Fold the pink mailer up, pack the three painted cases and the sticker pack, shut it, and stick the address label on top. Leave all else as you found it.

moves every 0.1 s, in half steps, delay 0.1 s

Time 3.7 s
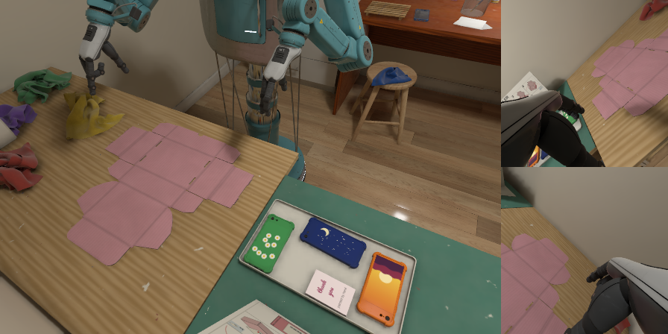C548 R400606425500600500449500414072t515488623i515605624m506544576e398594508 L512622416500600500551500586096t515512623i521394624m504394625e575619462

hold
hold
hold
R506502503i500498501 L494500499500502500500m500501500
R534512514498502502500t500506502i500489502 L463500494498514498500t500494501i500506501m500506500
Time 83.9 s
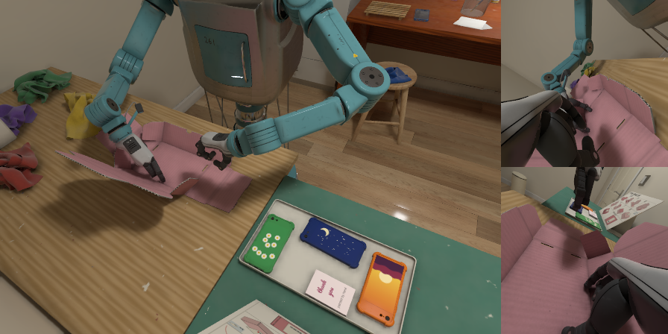C548 R421666394513599510559500420047t515504623i515588624m506543574e389625477 L468649383466594502582531452013t517473606i518434608m507457570e564607400

R497532506t498501500i500503500 L576536477507492469500t500505500i499494500
L572546478503494472500i500498500
Ri500504499 L566552481501496474500t500501500
Rt498500500 L541558487500498482500
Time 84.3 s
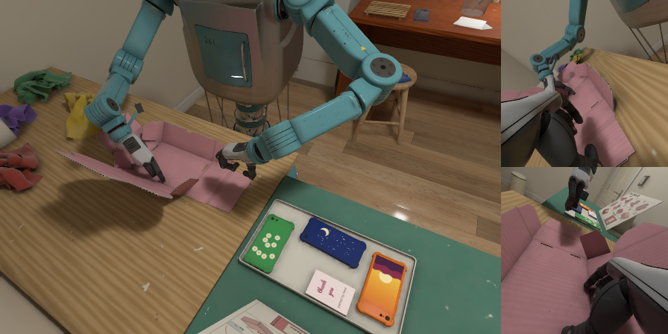C548 R421666394513599510559500419046t515505623i515589625m506543574e389625477 L485657379486599504590514458025t517481606i517425608m507457574e570603401

L511560495
L496542498
L496518498
hold
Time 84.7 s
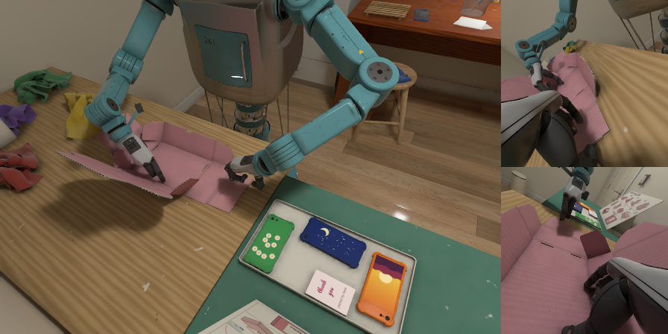C548 R420666394513599510559501419047t515505623i515589624m506543574e389625477 L488667378492600504591509458025t516481606i517426608m507457574e570605402

Rt498499500
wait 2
L498500496
L497502494e498494496
hold
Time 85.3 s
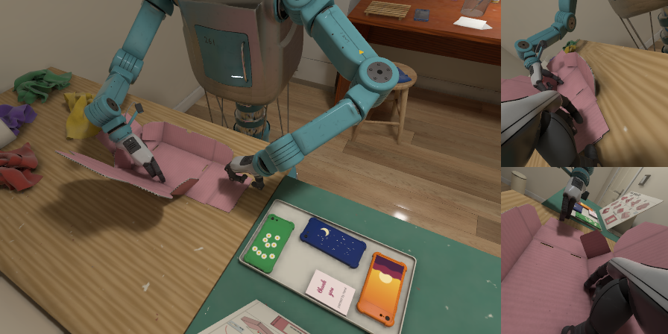C548 R420666394513599510559501419047t515505623i515589624m506543574e389625477 L488667378492600503591509458025t516481606i517426608m507457574e570606402

hold
hold
R499534506 L496518500
R501538506 L492530501
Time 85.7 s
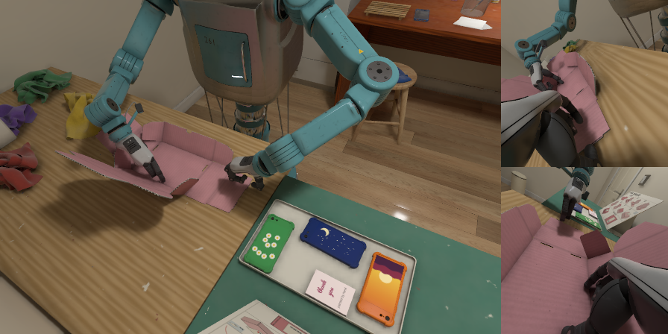C548 R420666394513599510559501419047t515505623i515589624m506543574e389625477 L488667378492600503591509458025t516481606i517426608m507457574e569605402

Rt498499501 L486524504
R501538506 L481510508
L479502508
L479500508
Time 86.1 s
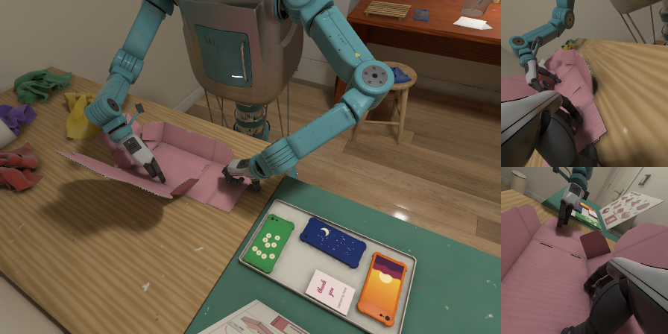C548 R421666393513599510559501419048t515503624i515588624m506543574e389625476 L485671380492600503591509458025t516481606i517426608m507457574e567607402

hold
Rt499502500i500505500
Rt499503500 L488504503t500497499
Lt500496499
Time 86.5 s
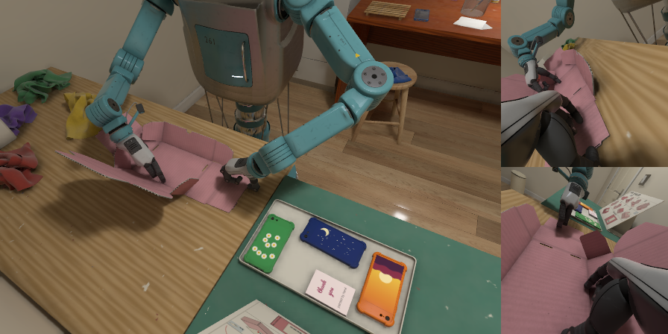C548 R421666393512599510559501419049t514502624i515588624m506543574e389625476 L484670380492600503591508459027t517484607i517426608m507457574e567607401

Rt499503500i500505500 Lt500495498
L489504505
Rt499503501i500505500 L487502506t501494498
Rt499504501 L485492506502500504500
L485480506505500506500t501493497
L484470504505500508500
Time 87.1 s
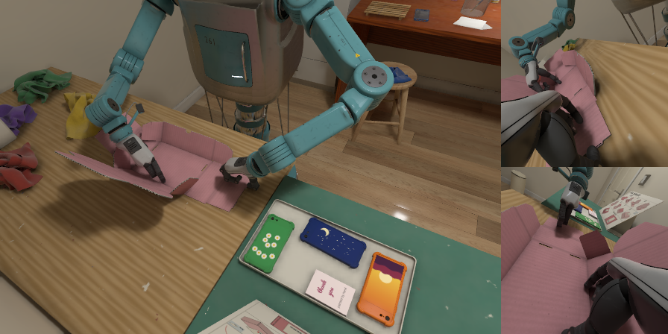C548 R421666393512599510559501419050t513502624i515589624m506543574e389625476 L484669381491600503591509459027t518483608i517426608m507457574e567607401

Rt500506501 L484468504505500509500t499493496
Ri501505500 L481470508505500509500t498493496
Rt501507501 L477474509505502508500t498493496
Rt501508501 L471472513505502509500
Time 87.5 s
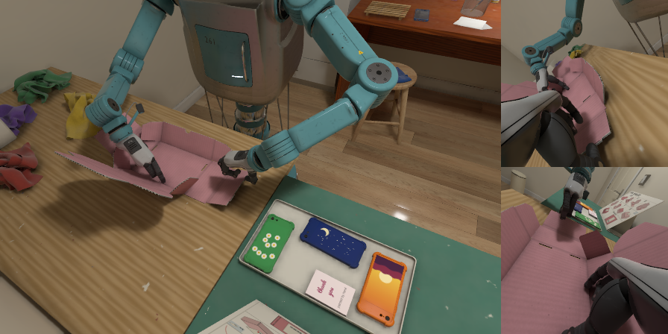C548 R421666393512599510559501419050t513501624i515589624m506543574e389625476 L483662381486599506590515460024t519481606i517426608m507457574e569606402

Ri501504500 L466470516505502511500t498495498
Rt501509501 L462474518507500511500t497496499
L467482512507500511500t497498500
Rt501509500 L501496488510504519500t497500501
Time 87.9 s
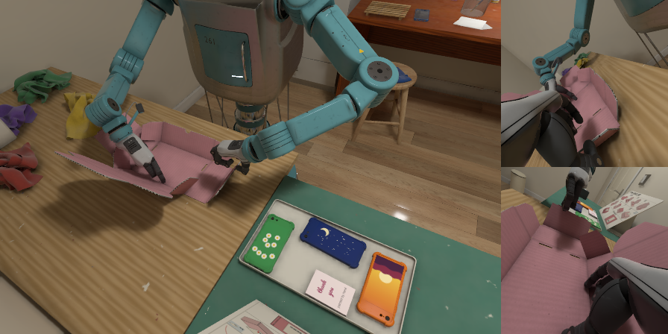C548 R421666394512599510559501419050t514502624i515591624m506543574e389625476 L478655384479597509589523460020t518476604i517426608m507457574e569605401

L536508464513506527500t498501501e511512513
Rt501509500i500501500 L543508455516506532500t500504502
L530504462516506532500
L512502479510506521500t501503501
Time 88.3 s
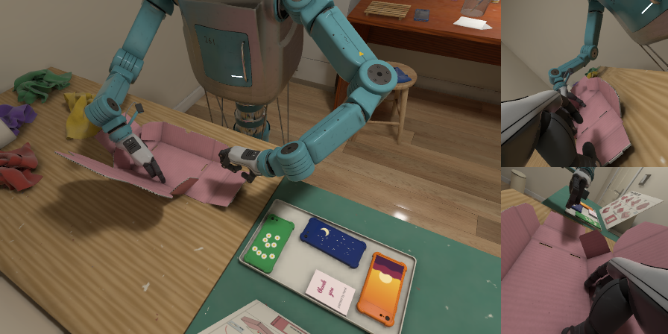C548 R420666394512599510559501419049t514503624i516592624m506543574e389625476 L483655378461590520580544460022t516478605i517426608m507457574e569608403

Ri499500500 L503502490
Ri500499500
Rt501509500i499499500
Ri499498500
Rt501510500
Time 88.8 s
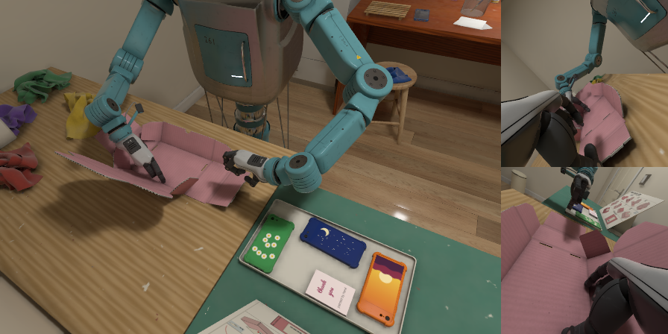C548 R420666394512599510559501420049t514503624i515592624m506543574e389625476 L484655377456587523577550459024t517480606i517426608m507457574e568610403

Ri499497500 L500504496
hold
Ri500496501 L498504496
R501538506
Rt501511501i500495501
hold
Rt501511500i499495500 Lt500501501i499499502m500500501
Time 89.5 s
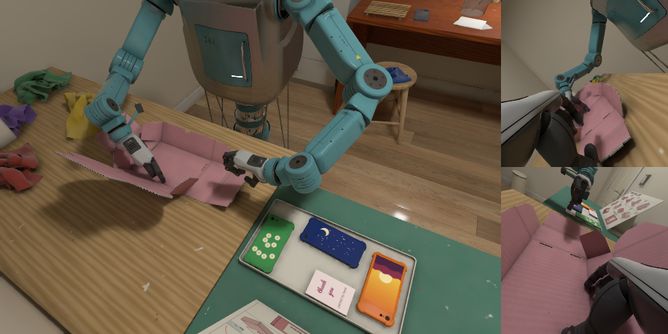C548 R420666394512599510559501420049t514503624i515591624m506543574e389625476 L484655377456587523577550459024t517480606i517426608m507457574e567610403

Ri499495500 Lt501505509i499493510m499499512
Rt501512500 Lt501515516i501481516m498488533
Rt501512500 Lt499525516i502477514m498459547
Ri499494500 Lt498525509i504481507m498446539
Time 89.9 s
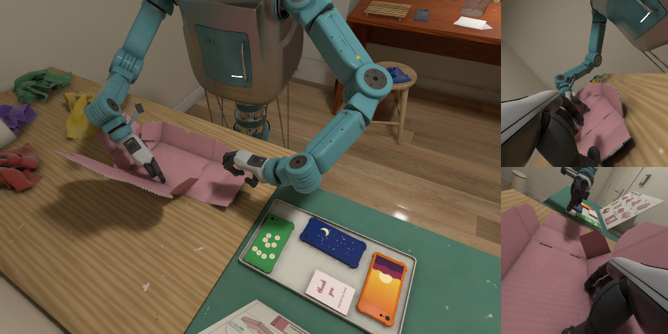C548 R421666394512599510559501420050t514503624i515591624m506543574e389625476 L484655377456587523577550459034t517486615i516417619m506456588e567610403

Ri500494501 Lt500517502i504491502m500455518
Rt501513500i500493501 Lt499507499i503494499m500475502
Lt499503499m500486499
Li501497499
